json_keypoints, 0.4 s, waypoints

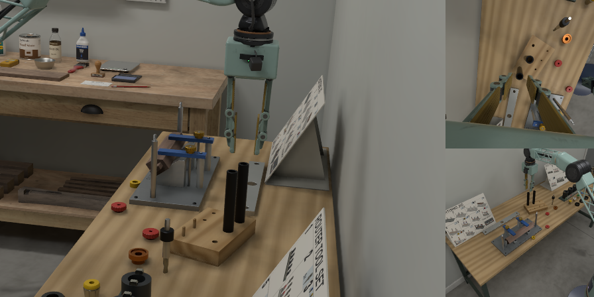R 878 -472 1092, 0 1 -100, -94 33 0, 44. Camera 386 -1909 1558, 28 91 -30, 96 -27 6
{"arm": {"points": [878.1, -472.8, 1211.9, 908.4, -482.5, 1091.8, 848.1, -461.2, 1091.9]}}

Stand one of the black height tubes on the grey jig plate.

{"arm": {"points": [878.9, -471.4, 1139.4, 909.3, -481.8, 1019.4, 848.8, -461.0, 1019.3]}}
